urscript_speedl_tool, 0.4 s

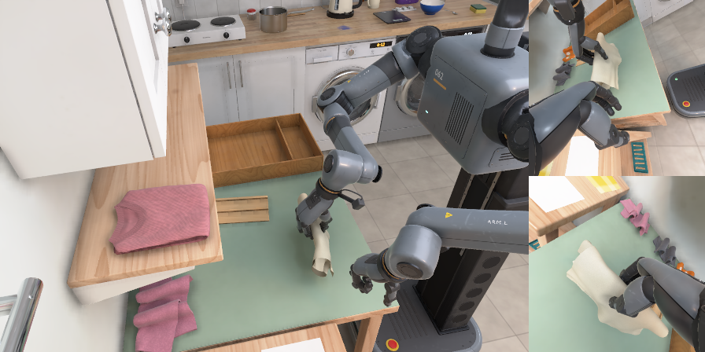R 111 763 673, 25 95 17, -93 28 -23, 5, tips 17 37 123, 25 59 124, 6 58 124, -14 58 121. L 215 736 465, 12 98 -17, 57 -21 -80, 43, tips 17 -17 124, 26 -77 125, 6 -76 125, -13 -40 67. Base. Camera 1699, -3 64 77, 100 5 0

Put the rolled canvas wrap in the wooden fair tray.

speedl(in_tool([-0.011, -0.008, -0.025, -0.10, -0.08, -0.03]), a=5) # right
rq_move(255) # right
set_thumb([0.000, 0.000, 0.000]) # right
set_index([0.000, 0.000, 0.000]) # right
set_middle([0.000, -0.003, -0.002]) # right
set_ring([0.000, 0.000, 0.000]) # right
speedl(in_tool([0.000, 0.000, 0.000, 0.00, 0.00, 0.00]), a=5) # left
rq_move(142) # left
set_thumb([0.000, 0.000, 0.000]) # left
set_index([0.000, 0.000, 0.000]) # left
set_middle([0.000, 0.000, 0.000]) # left
set_ring([0.000, 0.000, 0.000]) # left
set_base([0.000, 0.000, 0.000])
